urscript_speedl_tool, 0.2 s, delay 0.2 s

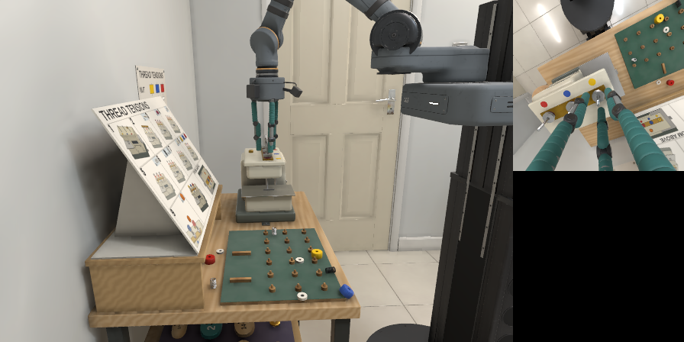R 28 192 976, -1 100 0, 32 1 -95, 36. Base. Camera 413, -1 26 96, 100 2 0

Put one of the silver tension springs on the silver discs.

speedl(in_tool([-0.046, 0.197, 0.011, -0.03, 0.02, -0.57]), a=5)
rq_move(208)
set_base([0.000, 0.000, 0.00])
